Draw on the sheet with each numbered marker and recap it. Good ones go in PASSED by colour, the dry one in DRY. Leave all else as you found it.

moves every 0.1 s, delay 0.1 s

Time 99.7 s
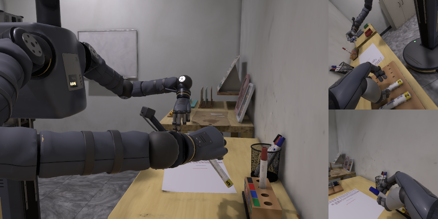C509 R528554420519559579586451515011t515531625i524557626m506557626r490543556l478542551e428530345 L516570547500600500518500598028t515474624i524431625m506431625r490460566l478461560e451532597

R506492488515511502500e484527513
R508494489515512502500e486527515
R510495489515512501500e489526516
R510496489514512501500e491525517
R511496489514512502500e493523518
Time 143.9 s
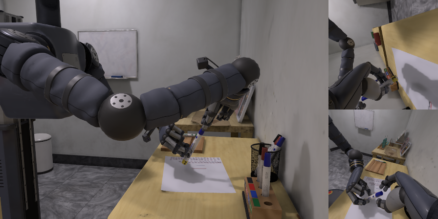C509 R531545452459589520526490596024t515528624i524567625m506567625r490540566l478539559e480525384 L519567458582546465539501592010t515465624i523441625m507440625r490457556l478459551e449566559

R495510503t500506498i500497499m500497499r500500499l500500499
R497505501t500495501i500500501m500500501r500500501l500500501
Ri500500501
hold
R500500500
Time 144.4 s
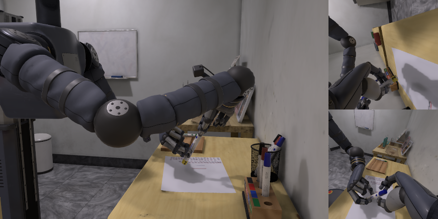C509 R529549453459589520526490596022t515529624i523566625m506566625r490540566l479539560e478528383 L519567459582546465539501592010t515465624i523441625m507440625r490457556l478459551e449566559

hold
R500500501
R501500502499499501500
Rt500505500i500495500m500495500
R501500501 Lt505472488
Rt500505500i500494500m500495500
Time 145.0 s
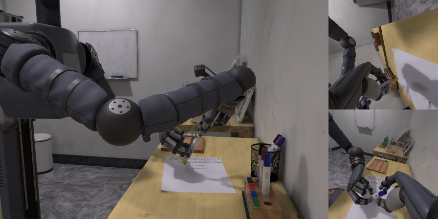C509 R529549454458589519525491596018t515530624i524563626m506563625r490540566l479539560e479528384 L519567459582546465539502592010t515465624i523441625m507440625r490457556l478459551e449566559

Rt500504500i500494500m500495500
Rt500504500i500494500m500495500
Rt499504500i500494500m500495500
Rt500505499i499497499m500498499l500500499
Rt501515495i498494497m500494497r500500497l500500498
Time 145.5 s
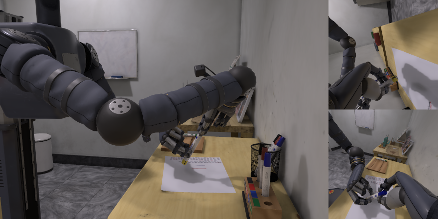C509 R530549454458589519525491596008t515534625i524556626m506557626r490540566l479539560e479528384 L519567459582546465539501592010t515465624i523441625m507440625r490457556l478459551e449566559

Rt503524490i498490495m499490494l501500497
Rt503524490i498489495m499489494r500500497
Rt503524490i497487495m499487493r500500497l501501497
Rr500500497
Rr500500497l500500498
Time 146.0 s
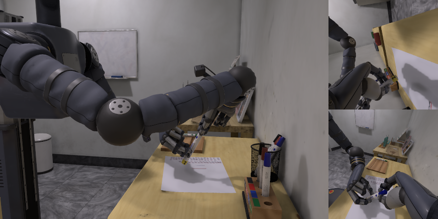C509 R530549454458589519525491596004t515537624i523556625m505558625r490540562l479540556e479528384 L519567458582546465539502592010t515466624i523441625m507440625r490457556l478459551e449566559

Rr500500497l500500498
hold
Rm500487494r500501497l500501498
hold
R501499500
R501497499r499501499l500501499
R502496499
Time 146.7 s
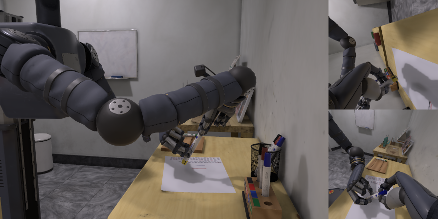C509 R530549454458589519525491596004t515537624i523556625m505557625r490541557l479541552e479528384 L519567458582546465539501592010t515466624i523441625m507440625r490457556l478459551e449566559

R502495499
R502495499t503523490r500502499l500500499
R502494499
R502494499
R502494499
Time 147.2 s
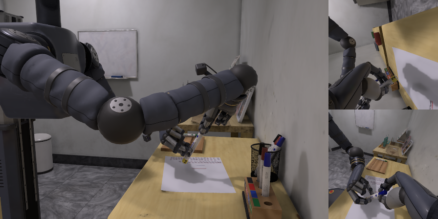C509 R530548453458589519525491596005t515537624i523556626m505557626r490543556l478542551e480527385 L520566458582545465539502592010t514466624i523441625m507440625r490457556l478459551e449566559

R503494499
R503494499
R503494499
hold
R502494499
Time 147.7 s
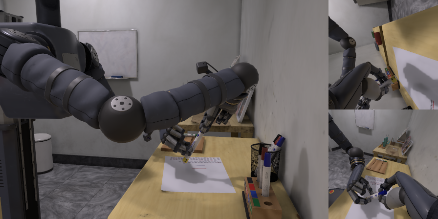C509 R531547453458589519525491596005t515537624i523556626m505557626r490543556l478542551e480527385 L520566458582545465539502592010t514466624i523441625m507440625r490457556l478459551e449566559

R502493499 Lt507471487m499513493
R503493499
hold
R500500500
R500499499
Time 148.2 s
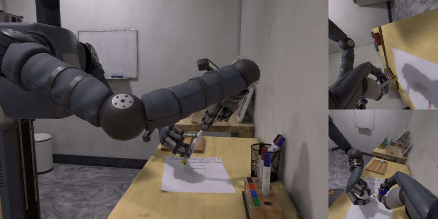C509 R532545453458589519525491596004t516537624i523556626m505556625r490543556l478542551e481526385 L519567459582546465539502592010t516465624i523441626m507441624r490457556l478459551e449566559

Rt501522490
hold
R500499500
hold
R501499500
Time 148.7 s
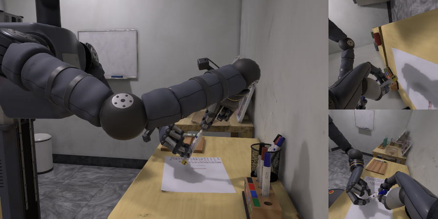C509 R532545453458589519525491596004t516537624i523556626m505556625r490543556l478542551e481525385 L519567459582546465539501592010t516465624i523441626m507441624r490457556l478459551e449566559

Rt500522491m500488493
hold
hold
R502494499t500520492i498487495m500489494 L499502501t504474489i499513495m499511495
R504489498i498488495 L498504501t504476490i499512495m499510495
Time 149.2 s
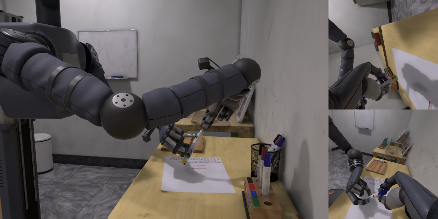C509 R532545453458589519525491596004t516537624i523556626m506556625r490543556l478542551e481525385 L519567459582546465539501592010t516465624i523441626m507441624r490457556l478459551e449566559

R506487497t499516494i498490496m500491495 L498503502499499504500t503478492i498511496m499509496
R506489495500502501500t499512496i499492497m500493496 L500499502499498509500t503479492i498511496
R504494491500507501500 L503494502498497516500t503480492m499509496
R501501487500512500500i499493497 L504491502497496522500i498510496m499508496
R498506484500515500500i498494498 L504490502496495525500t503481493
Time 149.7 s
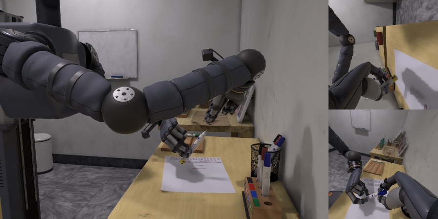C509 R535540450459588522532491594005t515536624i525555625m507557625r490543556l478542551e482522385 L519567460574559466534510593010t516466624i524440625m506441625r490457556l478459551e450566558

R497507483500516500500 L505490503497494527500m499508497
R497509483500516500500 L506491505497494528500i499510497m500507497
R497509484500516501500e479506476 L506491505496494528500e517495488
R498508487500514501500 L506492504496494528500e515495488
R498505490500510500500 L505493504496495528500e515494489
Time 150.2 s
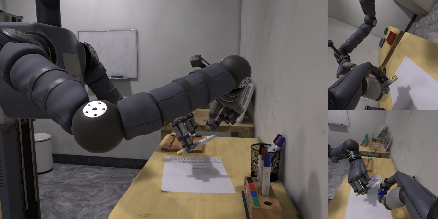C509 R534544441466588533557492581005t515536624i524556626m507557625r490543556l478542551e472527372 L521563462540585467514530594010t516466624i524440626m506440625r490457556l478459551e459563553

R499503494500506500500 L506495505497495527500
L506497505497494527500
L506500505497494527500t502482494
L506503505496494528500
L505505504496494528500
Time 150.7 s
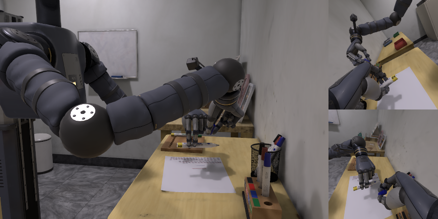C509 R533545439469588535563492577005t515536624i524556626m507557625r490543556l478542551e468528368 L522562464497593463487536592011t516466624i524440626m507440625r490457556l478459551e466560548

Rt501512496m499493497 L505505505496494527500
L505506505497495527500
L505506505497495527500
L505506505497494526500
L504506505497495524500
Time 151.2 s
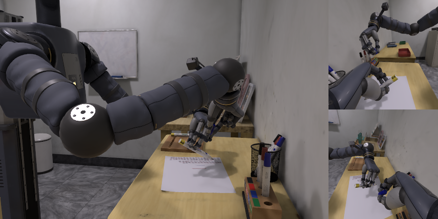C509 R533545439469588535563492577005t516536624i524556626m506557625r490543556l478542551e468528368 L523565466457578455461529587011t516466624i524440625m507441625r490457556l478459551e470559544

L503505504497496518500
L502503502498497512500
L500502501
L500500500500500502500
L500500500
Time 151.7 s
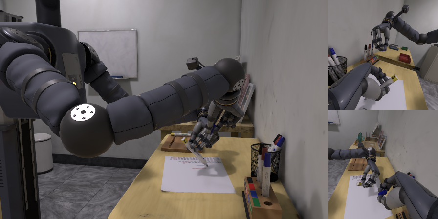C509 R533545439469588535563492577005t516536624i524556626m506557625r490543556l478542551e468528368 L524566467442564449450521584011t516466624i524440625m507441625r490457556l478459551e470558542

hold
hold
L499503501500500499500
L498507501499501498500
L496509501499501497500
L494509500499501498500
